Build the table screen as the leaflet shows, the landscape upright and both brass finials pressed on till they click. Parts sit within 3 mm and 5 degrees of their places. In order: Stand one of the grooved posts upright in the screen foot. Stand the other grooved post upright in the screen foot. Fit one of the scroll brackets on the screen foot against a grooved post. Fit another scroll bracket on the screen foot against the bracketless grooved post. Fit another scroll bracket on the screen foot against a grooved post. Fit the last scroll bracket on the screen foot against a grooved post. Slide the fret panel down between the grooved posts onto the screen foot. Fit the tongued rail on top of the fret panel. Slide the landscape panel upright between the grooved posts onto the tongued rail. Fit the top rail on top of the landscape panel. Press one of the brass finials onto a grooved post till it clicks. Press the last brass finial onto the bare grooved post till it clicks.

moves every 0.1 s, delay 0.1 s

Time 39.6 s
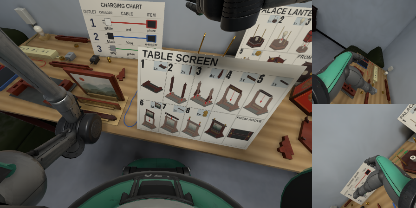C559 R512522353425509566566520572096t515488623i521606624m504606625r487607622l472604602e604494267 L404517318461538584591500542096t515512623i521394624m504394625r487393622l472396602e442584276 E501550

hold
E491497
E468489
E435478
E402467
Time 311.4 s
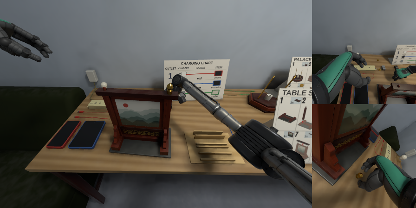C540 R502613354500600499401500489033t515522624i524571625m506569625r490540566l479539559e565567288 L415524335562576517526500403039t515480625i524427626m506427625r490460566l479461560e372533232 E500530

R500508500t500503500i500496500m500495500
R500505500t500504500i500496500m500495500
Ri500496500m500495500
Rt500504500i500496500m500495500
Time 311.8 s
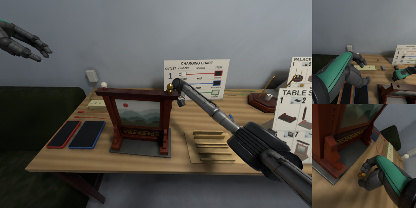C540 R502615354500600499401500489023t515526624i524566625m506562625r490540566l479539559e565568288 L415524335562576517526500403039t515480625i524427626m506427625r490460566l479461560e372533232 E500530

Rt500504500i500496500m500495500
Rt500504500i500496500m500495500
Rt500504500i500496500m500495500
Rt500504500i500496500m500495500
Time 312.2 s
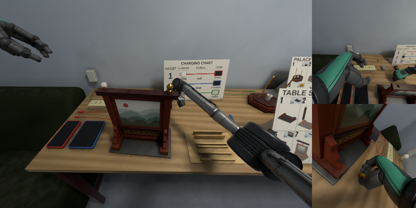C540 R502615354500600499401500489015t515530624i524561625m506558626r490540566l479539559e565568288 L415524335562576517526500403039t515480625i524427626m506427625r490460566l479461560e372533232 E500530

Rt500499500i500496500m500500499
Rt500501500i500499500m500499499
Rt500507498i500499499m500497498r500500499
Rt501513497i499497499m499494498r500500497l500500498
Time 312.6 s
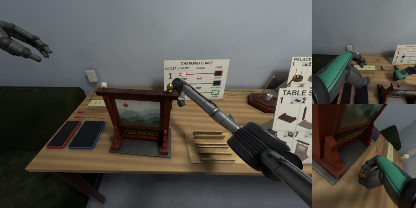C540 R502615354500600499401500489013t515530624i524560625m507557625r490540566l479539559e565568288 L415524335562576517526500403039t515480625i524427626m506427625r490460566l479461560e372533232 E500530

hold
Rt501508498i499496499r500500497l500500497
Rt500507498i499494498m500495498r500500497
Ri499493497m500497499r500500497l501501498
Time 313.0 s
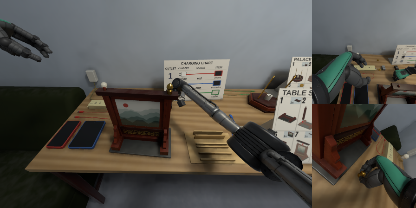C540 R502615354500600499401500489007t515535624i524560625m506553624r490540562l479540556e565568288 L415524335562576517526500403039t515480625i524427626m506427625r490460566l479461560e372533232 E500530

R500498500i499493498r500500497l501501498
R500491499e504495502
R499482499t501508498m500498500r500500497l500500498
R497473501500501500500
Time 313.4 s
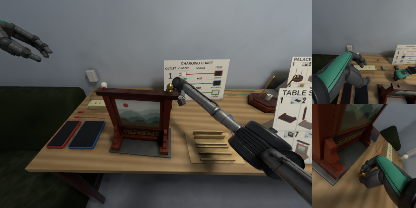C540 R502612354500600499401500489007t515534624i524559625m506552624r491540559l479540554e566566288 L415524335562576517526500403039t515480625i524427626m506427625r490460566l479461560e372533232 E500530

R493464504500502499500m500498499r500501498l500500498
R486456507500504498500
R480451509500505497500t500510497i499492497m500497498l500501498
R477449508500506497500r499501499
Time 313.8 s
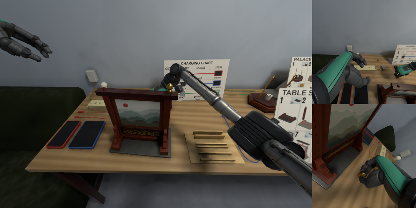C540 R496594357503600499400503494006t515534624i524559625m506552624r491541557l479541552e561558292 L415524335562576517526500403039t515480625i524427626m506427625r490460566l479461560e372533232 E500530

R477449505500507498500
R477449498500507500500t501510497i498493498r499501499
R477450490500506502500e495479503
R476452482500506505500
